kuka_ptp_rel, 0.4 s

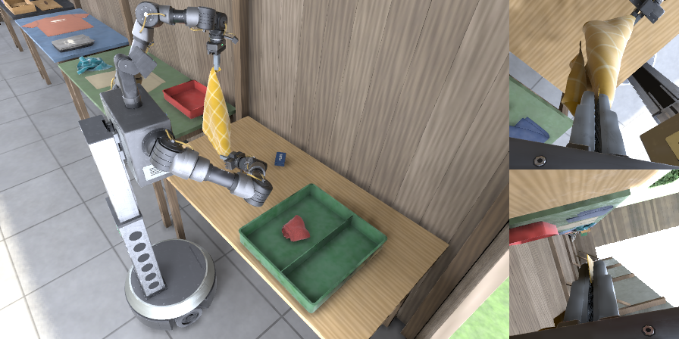R joints 57 33 -87 95 -26 31 45, 427 5 153, -26 94 -24, -97 -26 2, 2. L joints 154 1 -140 80 -64 76 -76, 490 130 587, -9 -3 -100, -76 -64 8, 2. Torso joints 833. Base. Camera -177 -1219 1252, 41 63 -66, 84 -54 1

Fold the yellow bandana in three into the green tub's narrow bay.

R: PTP_REL {A1 2.71, A2 5.26, A3 0.20, A4 7.00, A5 -3.47, A6 -6.02, A7 3.01}
R: GRIP(0.0)
L: PTP_REL {A1 -2.11, A2 6.33, A3 4.35, A4 3.57, A5 -6.20, A6 -3.93, A7 12.60}
L: GRIP(0.7)
